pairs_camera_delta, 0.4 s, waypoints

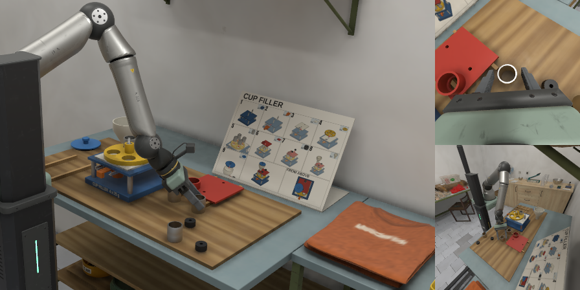R -56 160 1673, 61 72 35, 11 35 -93, 60. Base. Camera 1590, 5 -93 -35

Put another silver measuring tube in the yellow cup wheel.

position x=+0 y=-1 z=+0 rotation rx=+0.4 ry=-0.2 rz=-0.4 grip=-40 | base forward=+0 left=+0 turn_left=+0.0
